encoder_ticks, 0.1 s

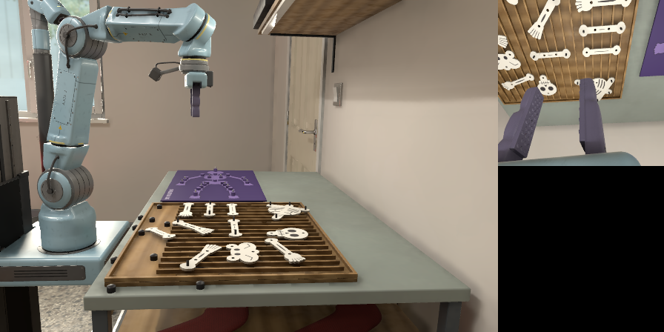R joints 15 6 -9 88 -32 104 -66, 434 -161 1140, 0 0 -100, -15 99 0, 38. Torso joints 405. Base. Camera 495 -1087 1173, 8 98 -18, 100 -7 2
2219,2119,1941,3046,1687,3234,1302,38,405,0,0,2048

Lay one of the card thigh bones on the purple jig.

2254,2170,1945,3059,1733,3150,1119,33,405,0,0,2048
